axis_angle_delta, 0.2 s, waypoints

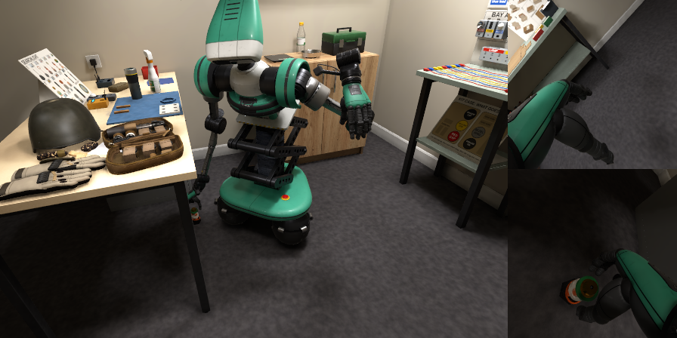R 227 -403 104, -5 11 -99, 48 -87 -12, 63, tips 15 8 124, 24 87 125, 6 87 125, -9 40 66, -21 39 60. L 346 477 821, 0 1 -100, -85 -53 0, 96, tips 15 12 123, 21 -106 124, 4 -106 125, -12 -107 122, -28 -104 102. Base. Camera 1261 664 1207, -74 -44 -51, -49 87 -5

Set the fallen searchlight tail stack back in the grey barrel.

right position: -0.1 0.0 -1.3; rotation: 0.10 0.99 -0.08 0.2; gripper: 6.5; thumb: 0.0 -0.2 0.0; index: 0.0 0.0 0.0; middle: 0.0 0.0 0.0; ring: 0.0 0.0 0.0; little: 0.0 0.0 0.0
left position: 0.0 0.0 0.0
